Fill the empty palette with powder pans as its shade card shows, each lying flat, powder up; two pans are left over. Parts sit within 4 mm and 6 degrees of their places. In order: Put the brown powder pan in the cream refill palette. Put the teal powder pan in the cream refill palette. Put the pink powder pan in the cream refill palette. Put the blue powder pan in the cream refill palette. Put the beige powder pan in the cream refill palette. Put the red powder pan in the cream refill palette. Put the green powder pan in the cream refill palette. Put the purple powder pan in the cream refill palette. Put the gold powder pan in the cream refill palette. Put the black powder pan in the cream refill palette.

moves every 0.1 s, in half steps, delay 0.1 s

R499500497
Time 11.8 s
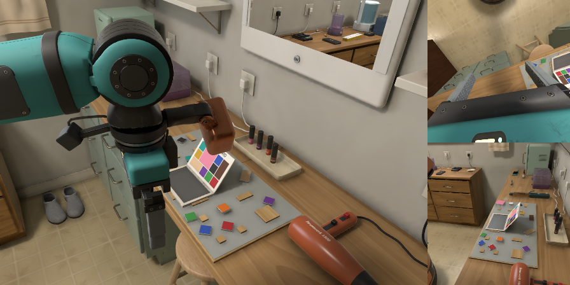C532 R475589343500600500463500593110

B504500500
B514501500
B528503500
B541504499
B550505499
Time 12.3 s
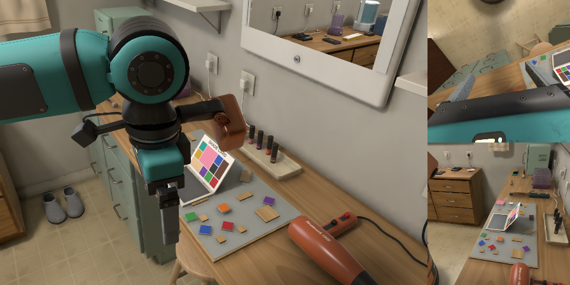C532 R483588345500600500463500593110

R505506515 B558506500
B563507500
B564507500
B560507500
B552506500
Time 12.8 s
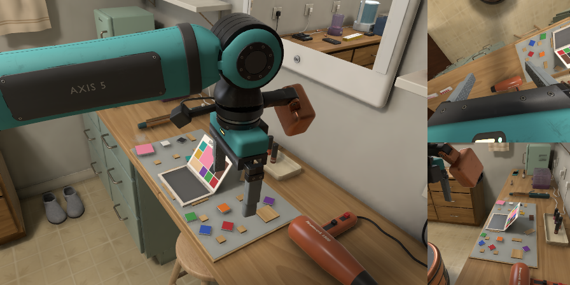C532 R513590362500600500463500593110

R495496497 B542504500
B530503500
B516501500
hold
hold
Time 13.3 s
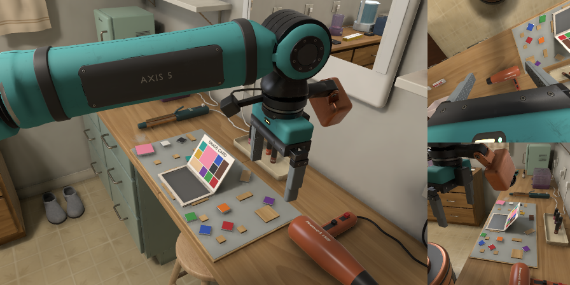C532 R524589368500600500463500593110

hold
hold
hold
hold
R498500503
R496508518500496500500
